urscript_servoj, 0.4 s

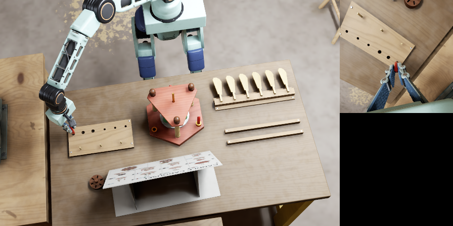R joints 55 59 22 55 -21 68 -84, 500 -467 89, 1 -1 -100, 75 -66 1, 11. Torso joints 395. Base. Camera 1286 -96 1747, -43 2 -90, 14 99 -4
servoj([0.9533, 1.0355, 0.3837, 0.9620, -0.3585, 1.1853, -1.4672])
rq_move(234)
set_torso([0.395])
set_base([0.000, 0.000, 0.0000])

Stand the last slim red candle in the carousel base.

servoj([0.9406, 0.8522, 0.5040, 1.2824, -0.4195, 1.1047, -1.5964])
rq_move(255)
